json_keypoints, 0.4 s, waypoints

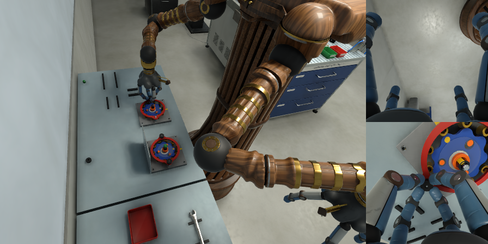R 423 -239 918, 0 0 -100, 100 -3 0, 20, tips 0 -20 179, 19 -1 178, 0 20 179, -20 -1 179. L 211 686 1111, 0 0 -100, 50 -87 0, 195, tips 0 110 179, 110 0 179, 0 -110 179, -110 0 179. Base. Camera 745 600 1763, -37 -53 -77, -87 48 9
{"right": {"points": [423.7, -238.8, 1037.6, 403.7, -238.1, 917.7, 443.2, -239.3, 917.6], "thumb": [0.0, -19.6, 178.9], "index": [19.4, -0.8, 178.2], "middle": [0.5, 19.6, 178.6], "ring": [-19.9, -1.3, 179.2]}, "left": {"points": [211.0, 686.3, 1230.9, 264.7, 593.0, 1110.8, 157.7, 780.0, 1110.9], "thumb": [0.0, 109.7, 178.8], "index": [109.8, 0.0, 178.8], "middle": [0.0, -109.8, 178.8], "ring": [-109.8, 0.0, 178.8]}, "base": [0.0, 0.0, 0.000]}

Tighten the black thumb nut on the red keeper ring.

{"right": {"points": [425.4, -238.9, 1038.4, 416.9, -228.9, 918.4, 433.4, -248.9, 918.4], "thumb": [0.0, -8.5, 173.4], "index": [2.7, 2.3, 168.5], "middle": [-2.0, 4.9, 171.1], "ring": [-2.6, -1.6, 169.9]}, "left": {"points": [211.8, 686.4, 1230.4, 264.8, 592.8, 1110.2, 158.9, 780.4, 1110.6]}, "base": [0.1, 0.3, 0.000]}
